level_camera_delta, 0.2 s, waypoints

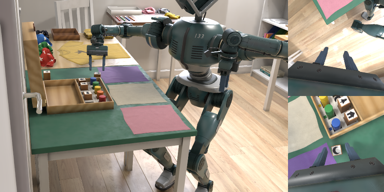R -211 693 1878, 4 88 -47, -100 0 -8, 57. L 365 571 1416, 0 100 0, 42 0 91, 50. Base. Camera 1525, 2 41 91, 100 -6 0

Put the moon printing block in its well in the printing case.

R501519501500500501500 L500500500 B500500500
